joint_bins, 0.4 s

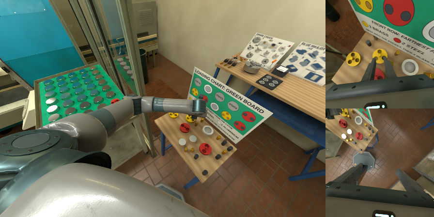R joints 131 75 -95 139 -57 104 -113, 333 -361 484, 0 0 -100, 0 -100 0, 128. L joints 54 18 -77 97 29 -90 82, 659 44 99, 47 8 -88, 16 -99 0, 29. Torso joints 942. Base. Head 25 50. Camera 125 30 762, 58 27 -77, 42 -91 0

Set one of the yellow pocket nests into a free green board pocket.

128 128 128 128 128 128 128 255 123 125 127 108 123 146 121 57 128 128 128 128 128 128
